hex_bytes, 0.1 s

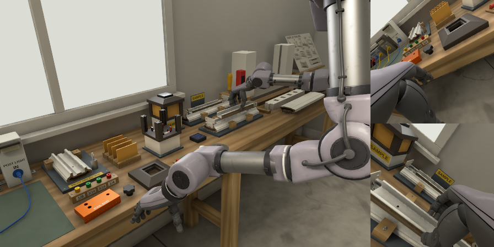R 243 425 1254, -6 100 7, -68 -10 73, 31, tips 15 21 125, 22 68 125, 5 68 126, -13 67 122, -32 63 109. L -84 518 573, 0 100 0, 85 0 -53, 96, tips 15 12 123, 26 -105 124, 5 -106 125, -16 -106 122, -40 -102 103. Base. Camera 1264, -1 37 93, 100 4 0

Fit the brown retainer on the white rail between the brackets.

7D285982F7CB7F87E1D44800800800800800800800800800800800800800800800800800800800800800000800800800800800800800800800800800800800800800800800800
